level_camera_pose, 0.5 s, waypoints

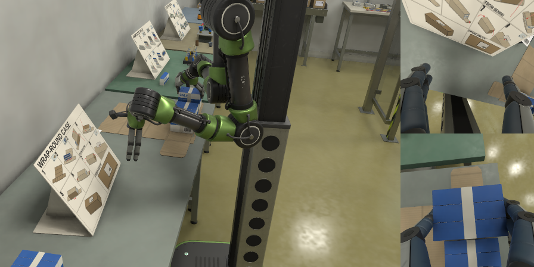R -5 789 1836, 7 88 46, 99 0 -15, 105, tips 0 -59 146, 12 63 147, -12 63 147. L -191 658 1111, -22 95 23, -21 -28 94, 126, tips 0 75 146, 12 -74 147, -12 -74 147. Base. Camera 908, 3 49 87, 100 -6 0
R499697709507588546599500485105t500500500i500500500m500500500 L452664528478595523479472594126t500500500i500500500m500500500 B500500500

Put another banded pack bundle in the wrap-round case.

R499697709507588546599500485090t500536499i500465501m500471501 L428666480486598489428498569126
